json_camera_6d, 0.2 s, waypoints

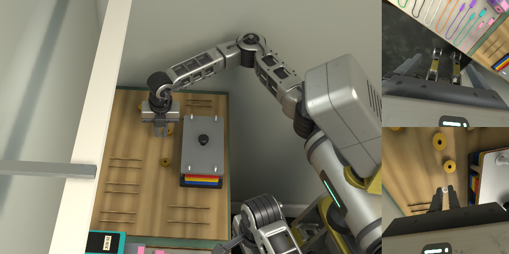R -93 17 1575, -3 64 76, 100 0 4, 15. L 123 295 1104, -4 64 76, -31 -73 60, 110. Base. Camera 2103, 4 -65 -76
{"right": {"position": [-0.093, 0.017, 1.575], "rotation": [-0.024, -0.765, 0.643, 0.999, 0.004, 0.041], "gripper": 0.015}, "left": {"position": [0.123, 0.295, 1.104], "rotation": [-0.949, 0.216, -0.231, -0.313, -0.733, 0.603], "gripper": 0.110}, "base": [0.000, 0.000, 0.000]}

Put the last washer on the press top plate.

{"right": {"position": [-0.065, 0.018, 1.539], "rotation": [-0.102, -0.763, 0.638, 0.994, -0.056, 0.092], "gripper": 0.000}, "left": {"position": [0.123, 0.295, 1.104], "rotation": [-0.949, 0.215, -0.231, -0.313, -0.733, 0.603], "gripper": 0.110}, "base": [0.000, 0.000, 0.000]}
